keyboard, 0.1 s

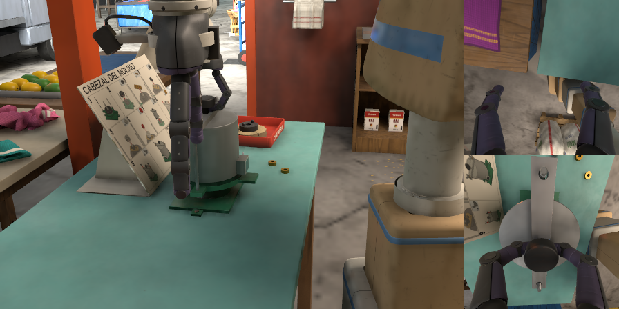R -67 321 1114, 4 100 -1, 97 -5 -22, 10, tips 0 -15 130, 0 12 131. L -51 193 509, 0 100 0, 3 0 100, 126, tips 0 75 146, 0 -74 147. Base. Camera 522, -1 36 93, 100 3 0

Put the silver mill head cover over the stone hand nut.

R> x10
